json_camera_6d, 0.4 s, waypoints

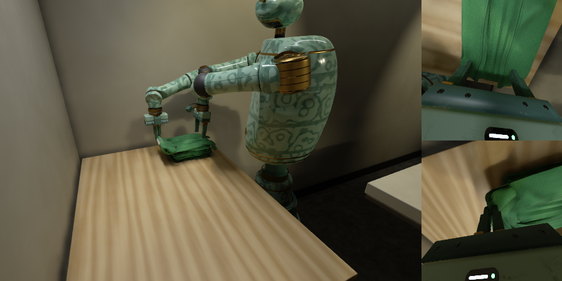R -273 -19 1166, 1 93 36, 91 -16 39, 6. L -57 -42 1204, -11 93 35, -43 -36 83, 83. Base. Camera 560, 0 -92 -40
{"right": {"position": [-0.273, -0.019, 1.166], "rotation": [-0.417, -0.320, 0.851, 0.909, -0.157, 0.386], "gripper": 0.006}, "left": {"position": [-0.057, -0.042, 1.204], "rotation": [-0.896, 0.057, -0.441, -0.430, -0.360, 0.828], "gripper": 0.083}, "base": [0.000, 0.000, 0.000]}

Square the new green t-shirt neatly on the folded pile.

{"right": {"position": [-0.273, -0.019, 1.166], "rotation": [-0.416, -0.320, 0.851, 0.909, -0.157, 0.385], "gripper": 0.004}, "left": {"position": [-0.046, -0.026, 1.223], "rotation": [-0.900, 0.099, -0.424, -0.429, -0.362, 0.827], "gripper": 0.086}, "base": [0.000, 0.000, 0.000]}
